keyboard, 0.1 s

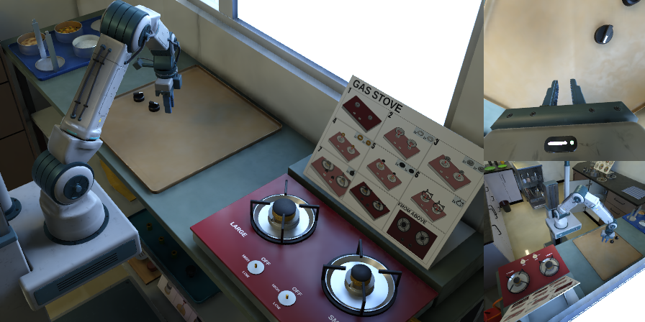R -233 1023 1430, 0 100 -1, 12 1 99, 23. Base. Camera 1114, 0 66 75, 100 0 0

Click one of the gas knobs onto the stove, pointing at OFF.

> a13 f3 w20 e4
